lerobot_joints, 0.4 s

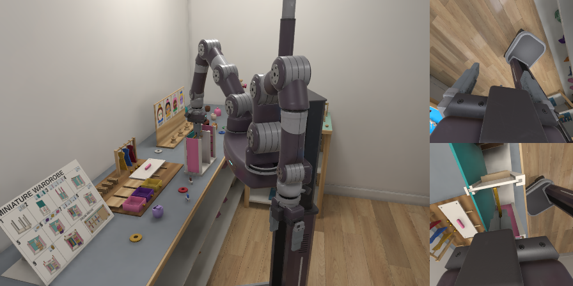R joints 66 43 -2 117 1 21 52, 210 -530 217, 1 -1 -100, -87 49 -1, 5. L joints 95 -2 53 126 1 3 -77, 44 374 206, 0 0 -100, 33 -94 1, 94. Torso joints 843. Base. Camera 388 1180 867, -15 -91 -38, -99 16 -1
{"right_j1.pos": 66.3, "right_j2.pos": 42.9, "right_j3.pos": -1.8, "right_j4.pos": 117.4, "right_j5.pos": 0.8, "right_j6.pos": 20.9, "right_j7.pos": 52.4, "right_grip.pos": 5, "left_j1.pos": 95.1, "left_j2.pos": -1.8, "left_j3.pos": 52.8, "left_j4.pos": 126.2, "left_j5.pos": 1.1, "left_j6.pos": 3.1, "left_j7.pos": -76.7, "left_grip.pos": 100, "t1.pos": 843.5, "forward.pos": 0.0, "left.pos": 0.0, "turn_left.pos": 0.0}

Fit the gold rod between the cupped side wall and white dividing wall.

{"right_j1.pos": 66.3, "right_j2.pos": 44.7, "right_j3.pos": -0.9, "right_j4.pos": 116.8, "right_j5.pos": 0.8, "right_j6.pos": 18.8, "right_j7.pos": 52.4, "right_grip.pos": 0, "left_j1.pos": 95.1, "left_j2.pos": -1.8, "left_j3.pos": 52.8, "left_j4.pos": 126.2, "left_j5.pos": 1.1, "left_j6.pos": 3.1, "left_j7.pos": -76.7, "left_grip.pos": 100, "t1.pos": 843.5, "forward.pos": 0.0, "left.pos": -0.1, "turn_left.pos": 0.0}
